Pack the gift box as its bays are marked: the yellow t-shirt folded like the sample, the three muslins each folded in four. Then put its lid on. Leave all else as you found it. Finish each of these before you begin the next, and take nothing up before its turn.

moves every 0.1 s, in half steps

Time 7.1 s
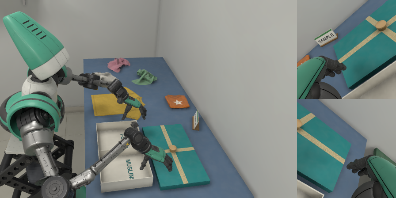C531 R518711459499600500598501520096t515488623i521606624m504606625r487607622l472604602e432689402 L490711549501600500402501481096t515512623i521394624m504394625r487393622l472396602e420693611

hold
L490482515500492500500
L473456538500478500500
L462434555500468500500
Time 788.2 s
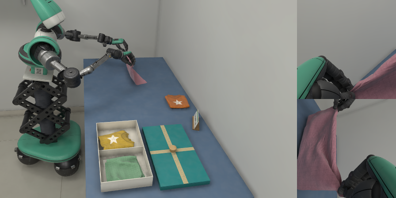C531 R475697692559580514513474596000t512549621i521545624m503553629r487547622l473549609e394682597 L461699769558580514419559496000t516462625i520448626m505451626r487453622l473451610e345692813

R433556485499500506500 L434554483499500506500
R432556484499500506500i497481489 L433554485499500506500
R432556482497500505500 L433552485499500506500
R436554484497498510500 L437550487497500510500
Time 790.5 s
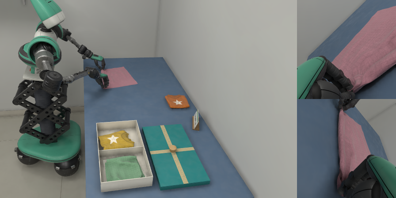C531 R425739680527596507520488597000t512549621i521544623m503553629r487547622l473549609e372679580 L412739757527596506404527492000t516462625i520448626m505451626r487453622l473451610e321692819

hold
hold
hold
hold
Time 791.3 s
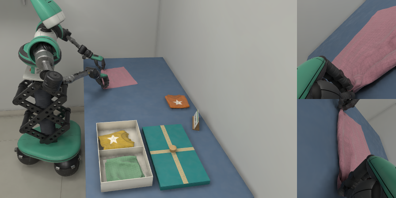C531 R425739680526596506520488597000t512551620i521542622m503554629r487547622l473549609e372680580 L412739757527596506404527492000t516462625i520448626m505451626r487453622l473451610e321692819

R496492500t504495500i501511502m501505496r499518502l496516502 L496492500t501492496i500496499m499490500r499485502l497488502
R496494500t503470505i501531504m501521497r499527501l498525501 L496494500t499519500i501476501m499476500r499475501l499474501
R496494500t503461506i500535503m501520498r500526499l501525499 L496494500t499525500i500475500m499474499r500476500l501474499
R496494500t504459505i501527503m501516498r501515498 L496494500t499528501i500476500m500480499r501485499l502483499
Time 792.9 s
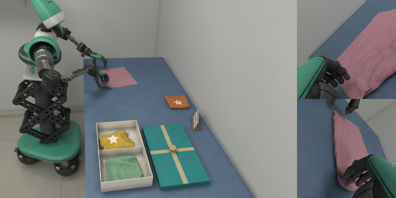C531 R424734680524597507523488596050t515514625i521579626m504580625r487579622l472582609e371677579 L410733757525597506403525492050t515486625i521421626m504421625r487420622l473418609e321690820

R506458497507524522500 L502458505496500512500
R506460497506524523500 L501460507495500513500
R506460497506522523500 L503460506495500513500
R508460498507524522500 L502460508495500513500
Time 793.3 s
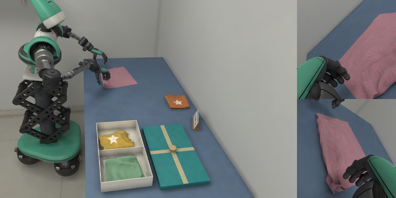C531 R424726679509599508541489591050t515514625i521579626m504580625r487579622l472582609e372676579 L410725758516599503402516491050t515486625i521421626m504421625r487420622l473418609e323687821

R508458502502526517500 L504458509496500512500
R511454506496530512500 L506454514498498512500e516478504
R512450511494532508500 L508452515498498512500
R515450510493534505500 L508452515499498511500
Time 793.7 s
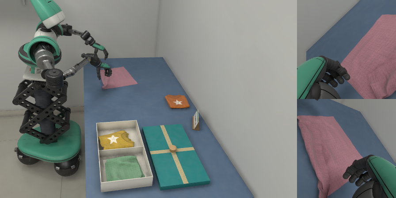C531 R426718680503600506557494582050t515514625i521579626m504580625r487579622l472582609e375676581 L411717761509600501401509490050t515486625i521421626m504421625r487420622l473418609e326683822

R515450510493534505500e541502526 L507454513499498511500
R513450509494534508500e543502530 L507452513499496511500
R513450509494532508500 L506452514498498512500
R512452511494532508500 L508452515498498512500
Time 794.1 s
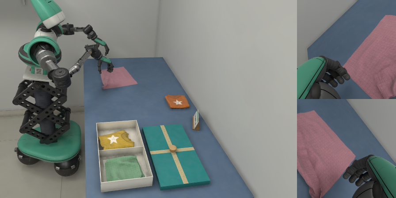C531 R429707682498600500577502564050t515514625i521579626m504580625r487579622l472582609e383677586 L412707764499600500401499489050t515486625i521421626m504421625r487420622l473418609e330681821

R512450511492532507500 L507450513499498511500
R513452509492534507500 L507452513499498511500
R513452509494532508500 L506452514499498511500
R513456509494530508500 L506456514499498511500
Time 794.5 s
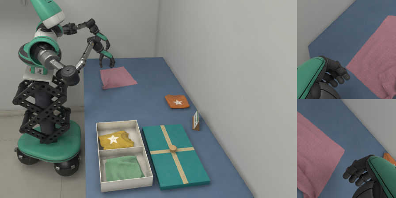C531 R432697684492600497589509545050t515514625i521579626m504580625r487579622l472582609e393677595 L413697766492600499401492487050t515486625i521421626m504421625r487420622l473418609e336679820

R508470506495520504500 L504470509501498507500
hold
hold
R498498499 L498500499500500500500
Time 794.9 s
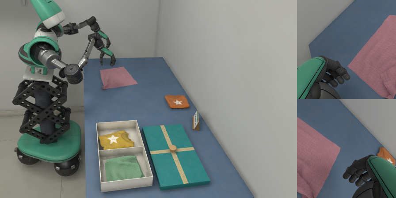C531 R432695684490599495592511539050t515514625i521579626m504580625r487579622l472582609e397676599 L413695767490599499401490486050t515486625i521421626m504421625r487420622l473418609e339679820

hold
R511508508 L510508503500498500500
R536526521501498498500 L528524511501494498500
R554540531 L543538516500492496500
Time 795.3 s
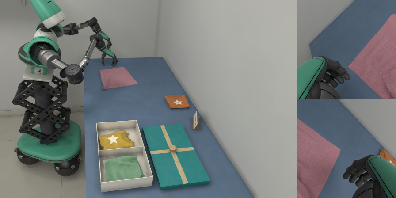C531 R437698687491600496591510539050t515514625i521579626m504580625r487579622l472582609e398677601 L416698768490600499402490484050t515486625i521421626m504421625r487420622l473418609e339679819

R561544535502498496500 L548544516500490496500
R560544536502498496500 L548544516502490496500
R560544536503498495500 L545542517502490496500
R561544535503498495500e516512534 L545542517500490496500
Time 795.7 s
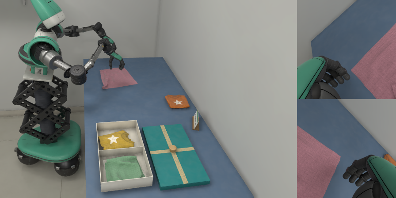C531 R449707694493600497591508541050t515514625i521579626m504580625r487579622l472582609e401681608 L426706772493600499403492477050t515486625i521421626m504421625r487420622l473418609e342683817

R561544535 L545542517500490496500
R561542535502498496500 L546542515501492494500
R560542536503498495500 L546542515503492495500e515510490
R561544535503498495500 L546544515503490495500
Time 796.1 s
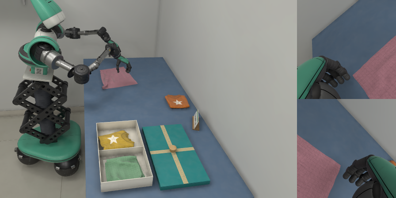C531 R461715701495600497591505542050t515514625i521579626m504580625r487579622l472582609e405684616 L436715775495600499404495471050t515486625i521421626m504421625r487420622l473418609e345687815

R561544535503498495500 L547542518501490494500
R559546534 L545542517500490496500
R560544536502498496500 L545542517502490496500
R560542536503498495500 L546542515502490496500
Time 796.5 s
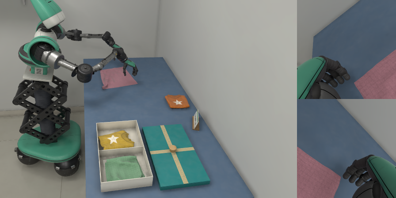C531 R474724709497600498590504544050t515514625i521579626m504580625r487579622l472582609e407686626 L446724779498600500407498465050t515486625i521421626m504421625r487420622l473418609e349690812

R561542535 L546542515501490494500
R547536527502498496500 L535532514
R525518513 L519516508
R507504504 L504502502501498498500
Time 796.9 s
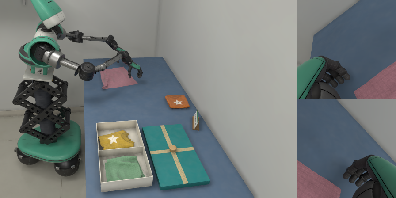C531 R482730713498600499589502545050t515514625i521579626m504580625r487579622l472582609e409688635 L452730781500600500408500461050t515486625i521421626m504421625r487420622l473418609e352692808

hold
hold
R500514500 L499514497
R500528500499502497500 L500528496
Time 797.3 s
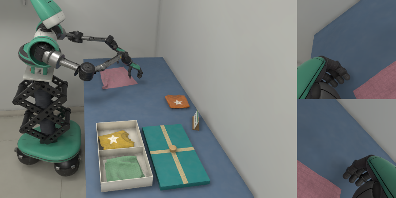C531 R481732713499600499590501544050t515514625i521579626m504580625r487579622l472582609e408688635 L452731780500600500408500461050t515486625i521421626m504421625r487420622l473418609e352693808

R498538499 L498536495
R498534499 L497534496
R499536497e496508498 L497534494500502500500
R500532500501500498500 L497532494
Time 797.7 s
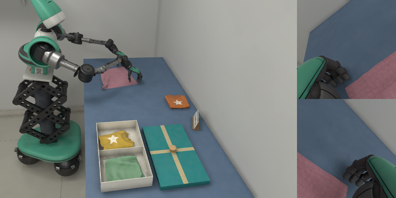C531 R481739713500600499590501544050t515514625i521579626m504580625r487579622l472582609e407691635 L451738779500600500408500461050t515486625i521421626m504421625r487420622l473418609e351695807

R500522500 L497522496
hold
R498500499
hold
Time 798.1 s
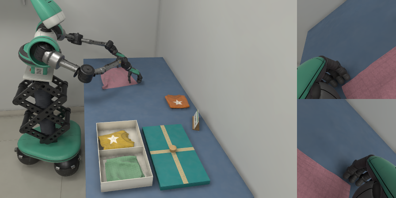C531 R481741713501600499590500544050t515514625i521579626m504580625r487579622l472582609e407692635 L451740779500600500408500461050t515486625i521421626m504421625r487420622l473418609e351696807

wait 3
R500502500 L500502500
R500506500 L500504500
R500508500 L500508500
R500508500 L500508500
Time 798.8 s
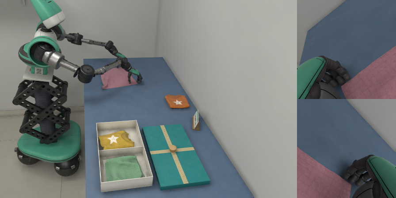C531 R481742713500600499590500544050t515514625i521579626m504580625r487579622l472582609e407692635 L451741779500600500408500461050t515486625i521421626m504421625r487420622l473418609e351697807

R500508500 L498508499t500499500
L498510499
R500510500
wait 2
Rt501500500
R501510498499500502500
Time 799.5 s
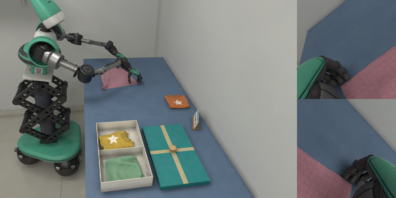C531 R481742713500600499590500544050t514514624i521579626m504580625r487579622l472582609e407692635 L451741779501600500408500461050t515486624i521421626m504421625r487420622l473418609e351697807

Ri500500499 Li501500499
R501508498
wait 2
L500508500i499500501
R500508500 L500508500499500502500
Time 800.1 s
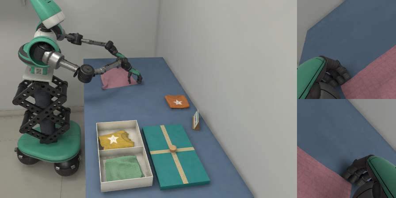C531 R481742713500600499590501544050t515515624i521579625m504580625r487579622l472582609e407692635 L451741779500600500408500461050t515486624i522421625m504421625r487420622l473418609e351697807

R500510500499500502500i500500501
L500510500
Rm500500501 L500510500501500503500
R500510500
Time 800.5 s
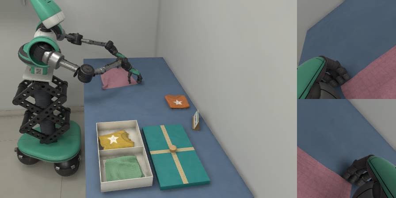C531 R481742713499600499590501544050t515514624i521579625m504580625r487579622l472582609e407692636 L451741779500600499408500461050t515486624i521421625m504421625r487420622l473418609e351697807

hold
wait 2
Li501499500
R500510500500500500500 L499510502500500500500
Ri500501500m500500499
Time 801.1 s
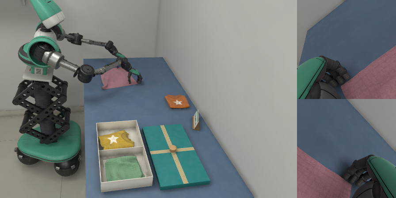C531 R481742713500600499590500544050t515514624i521579626m504579626r487579622l472582609e407692635 L451741779501600499408500461050t515486624i521421625m504421625r487420622l473418609e351697807

L500510500
Ri500501500
Li499500500
Rm500500501
Ri501502500
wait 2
R500510500499502502500t500501500i500501499
L500510500501500503500
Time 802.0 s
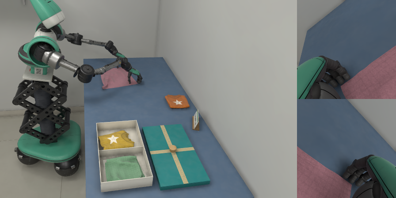C531 R481742713500600499590500544051t515514624i522580625m504579625r487579622l472582609e407692635 L451741779500600499408500461050t515486624i521421625m504421625r487420622l473418609e351697807

hold
Ri500499500
Ri500499501
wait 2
Rt501505500i500495500m500495500r500495500l500494500 Lt500495500i500505500m500504500r500505500l500504500
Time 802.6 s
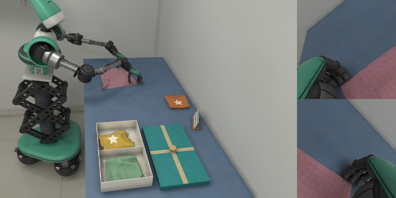C531 R481742713500600499590501543050t515514624i521580625m504579625r487579622l472582609e407692636 L451741779500600500408500461050t515486624i521421625m504421625r487420622l473418609e351697807

hold
Rt500505500m500495500r500495500l500495500 Lm500504500r500506500l500504500
Rt500504500i500495500m500495500r500494500l500495500 Lt500495500i500505500m500504500r500506500l500504500
Rt500504500i500495500m500495500r500494500l500495500 Li500505500m500504500r500506500l500504500
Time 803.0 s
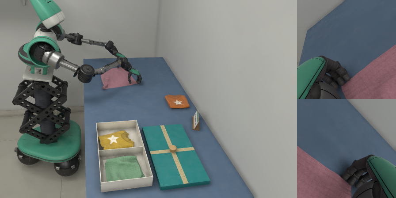C531 R481742713500600499590501543043t515517624i521577625m504574625r487574622l472576609e407692636 L451741779500600500408500461044t515483624i521423625m504425625r487426622l473422609e351697807

Rt500504500i500495500m500495500r500494500l500495500 Lt500496500i500505500m500504500r500506500l500504500
R501512498t500505500i500495500m500495500r500494500l500495500 Lt500495500i500505500m500504500r500506500l500505500
Rt500505500i500494500m500495500r500494500l500495500 Lt500495500i500505500m500504500r500506500l500505500
Rt500505500i500494500m500495500r500494500l501495500 Lt500495500i500505500m500504500r500506500l500505500
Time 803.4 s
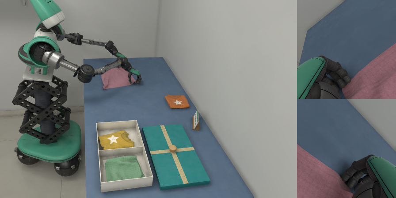C531 R481742713500600499590500543034t515521624i521572626m504567625r487566622l472569609e407692636 L451741779500600500408500461034t515479625i521428626m504431625r487435622l472429609e351697807

Rt500505500i500494500m500495500r500494500l501495500 Lt500494500i500506500m500504501r500506500l500505500
R498510499t500505500i500493500m500495500r500494500l500495500 Lt500494500i500506500m500504501r500506500l500505500
Rt500506500i499493500m500495500r500494500l500495500 Lt500494500i500506500m500505500r500506499l500505500
Rt500506500i499492499m500495500r500494500l500495500 Lt501494500i500507500m500506500r500506499l500505500
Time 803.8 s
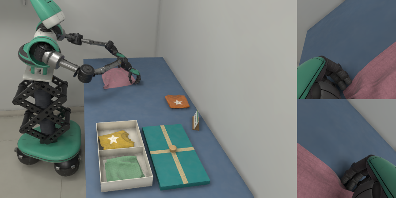C531 R481742713500600500590500543023t515526625i521567626m504561625r487558622l472562609e407692635 L451741779500600500408500461024t514473625i521432626m504436626r487442622l472435609e351697807

R501512498t500506500i500492499m500495500r500494500l500495500 Lt501494500i500507500m500506500r500506500l500505500
Rt500506500i500492499m500495500r500494500l500495500 Lt500494500i500508500m500506500r500505500l500505500
Rt500506500i500495500m500495500r500494499l500495500 Lt500494499i500509499m500506499r500505500l500506500
Rt500507500i500495500m500495500r500494499l500495500 Lt500494499i500509499m500506499r500506500l500506500
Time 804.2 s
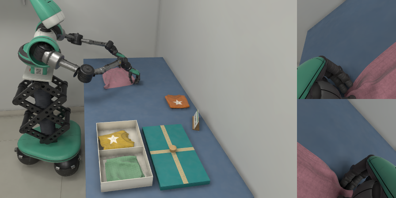C531 R481742713499600499590501543010t515531625i521559625m504555626r487551622l472556609e407692636 L451741779500600500408500461011t515467625i521439626m504443626r487449622l472441609e351697807

R501510498t500507500i500495500m500494500l500495500 Lt500494500i500509499m500506500l500506500
Rt500507500i500495500m500494500l500495500 Li500507499m500505500l500506500
Rt500508500i500495500m500495500l500496500 Lt500496500i500507499m500505500l501506500
Rt500508499i500494499 Lt500494500i500506499m500506500
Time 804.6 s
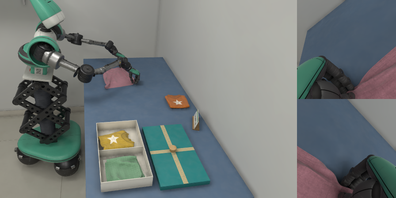C531 R481742713499600499590501543000t515537626i521554626m504549626r487547621l472550609e407692635 L451741779500600500408500461000t515462625i521446626m504448626r487453622l472449610e351697807

Rt500504499i500493499 Lt500493500i500506499
Rt501513496m500495498 Lt500490497i499506498m500504498
Rt503529488i498486494m501491495 Lt503473488i498515494m501509495
Rt506542478i497479490m502488493 L499512502t505459478i497524489m501513493
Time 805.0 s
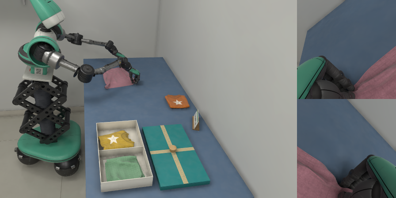C531 R481742713500600499590501543000t514537626i521552626m503549627r487547621l472549609e407692636 L451741779500600500408500461000t515461626i521448626m504450626r487453622l473451609e351697807

Rt507546474i497477488m502486492 Lt506455474i498527487m502515492
Rt507546474
Ri497477488m503489493 L500510500i497525487m499514492
hold
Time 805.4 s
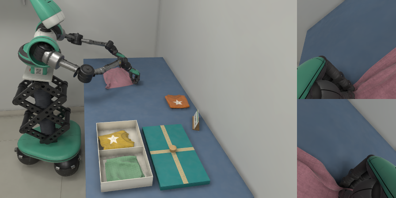C531 R481742713499600499590501543000t515541625i522552626m504547626r487547621l472549609e407692635 L451741779500600500408500461000t515461625i521449626m503451626r487453622l473451609e351697807

hold
hold
L500512500
hold
R502512501 L500510500
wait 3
R500510500 L502512501
hold
hold
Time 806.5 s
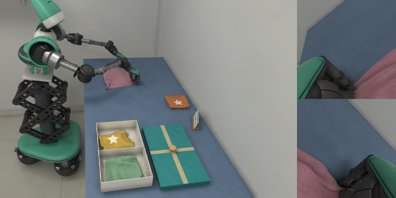C531 R481742713500600499590501543000t515541625i522553626m504547626r487547621l472549609e407692635 L451741779500600500408500461000t515459625i522448626m503451626r487453622l473451609e351697807

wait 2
R500488500 L499488502500498500500
R498464499500502500500 L496466503
R496442500503504499500 L496448503500498500500
R492436498502506501500 L493442501500498500500
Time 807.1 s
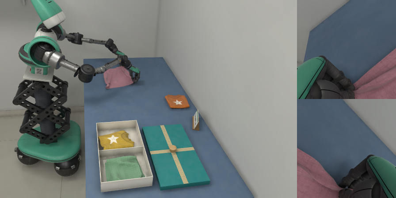C531 R481736713500600500591501542000t515542625i522553626m504547626r487547621l472549609e408691634 L451735780499600500408499460000t515459625i522447626m503451626r487453622l473451609e351695808

R482436491 L489438494499500502500
R474438484498504504500 L483438489498502504500
R468440479497504505500 L482438483500504504500
R468438479497506505500 L480438482499506506500
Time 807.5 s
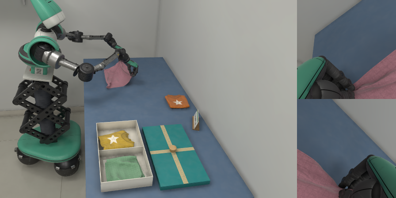C531 R476724710498600499592502539000t515542625i522553626m504547626r487547621l472549609e408687630 L448723778498600499408498461000t515459625i522447626m503451626r487453622l473451609e352692809

R467438476497506505500e502474474 L480438482497506505500
R467438478499504506500e501472476 L480438482497506505500e508474506
R467438478499504506500 L480438482
R467438478497504505500 L478438482499504506500
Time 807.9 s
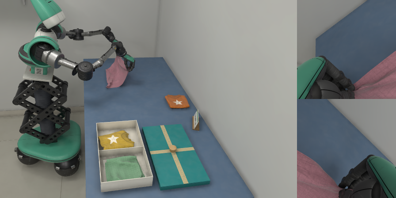C531 R470711705494600498593506536000t515542625i522553626m504547626r487547621l472549609e408682625 L443710774495600498407494464000t515459625i522447626m503451626r487453622l473451609e354687810

R462442478496504507500 L472442481498506508500
R456444477497506510500 L468444479495506509500
R450446475497506510500 L464446479495504509500
R448446475497504510500 L462446478497504510500
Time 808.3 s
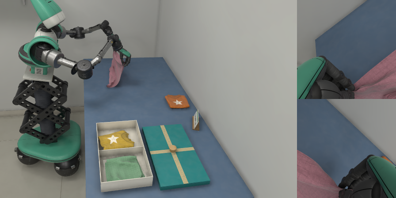C531 R461700701489599497594511532000t515542625i522553626m504547626r487547621l472549609e408678622 L437699770489599496406489468000t515459625i522447626m503451626r487453622l473451609e356683810

R451446474497504510500 L462444478497506510500
R452446475496504512500 L462444478497506510500e511464501
R451446474496504512500 L462444478497506510500e505448507
R450444475496506512500e500460484 L464446479497504510500e502440510
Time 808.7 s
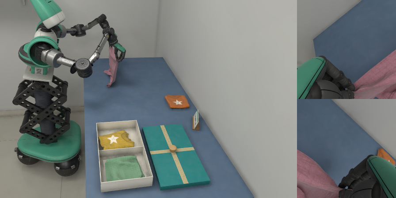C531 R452690696483598495594517529000t515542625i522553626m504547626r487547621l472549609e408674619 L430689766484599495406483471000t515458625i522447626m503451626r487453622l473451609e357676810

R450444475497506510500e497446476 L462446478496504512500e500440509
R450446475497504510500e493438474 L462446478496506512500e499440506
R451452476496502512500e491440475 L460450481496504512500e495446504
R452456479496502516500e488442480 L459456483497504514500e500452500
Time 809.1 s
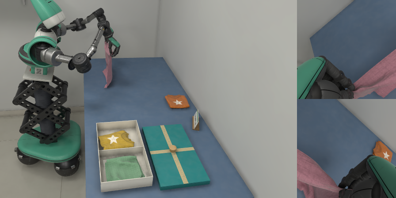C531 R441679691477597494594524526000t515542625i522553626m504547625r487547621l472549609e406663614 L422678761476597494406476475000t514457624i522447627m503451626r487453622l473451609e357665812

R454460480496502516500e487444482 L459460483496502516500e498456499
R453460482496502516500e484444483 L462460482496502516500e499456497
R454460480496502516500e483446482 L460460481497502514500e497458496
R451460481497502514500e480448482 L458460482497504514500e495458497
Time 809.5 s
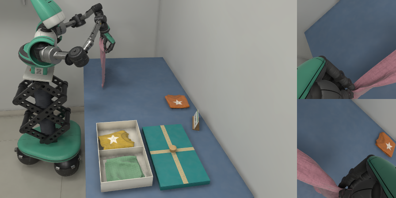C531 R432671687467594491591534523000t515542625i522554626m504547625r487547621l472549609e403651610 L413670758466594492409465477000t514457624i522447627m503451626r487453622l473451609e357656811

R452460479497502514500e477448483 L458460482495504513500e493456496
R453464482497502514500e476452485 L459462483494502515500e490458497
R458474485497502514500e478460486 L462474487495500513500e490466502
R464490490496502512500i497475487e483474489 L469490490499500511500e485476503
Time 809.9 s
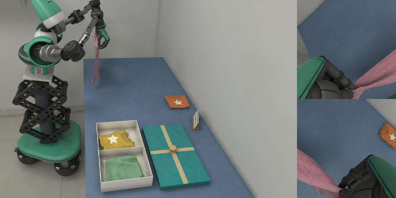C531 R421663682457590490587545521000t515542625i522554626m504547625r487547621l472549609e399642606 L404662754456589490413455480000t514457624i522447627m503451626r487453622l473451609e355648811

R480498496e489484492 L480500496499500506500
Re496494498
hold
R500500500
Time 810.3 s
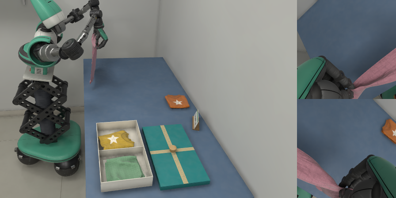C531 R418663682454588489586547520000t515543624i522554626m504547625r487547621l472549609e397640606 L401662753454588489414453480000t514457624i522447627m503451626r487453622l473451609e353646812

hold
hold
hold
hold
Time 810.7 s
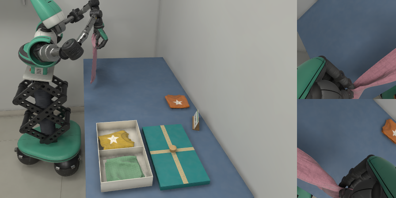C531 R418663682454588489586547520000t515543624i522554626m504547625r487547621l472549609e397640606 L401662753454588489414453480000t514457624i522447627m503451626r487453622l473451609e353646812

hold
hold
hold
hold
